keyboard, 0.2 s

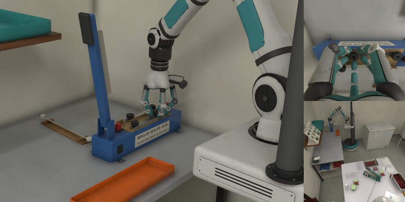R 46 598 1597, 0 100 0, -100 0 2, 36, tips 0 -26 146, 25 -8 147, 15 21 147, -15 21 146, -25 -8 146. Base. Camera 1498, 2 33 94, 100 -5 0

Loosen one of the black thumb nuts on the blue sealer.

> r1 e22
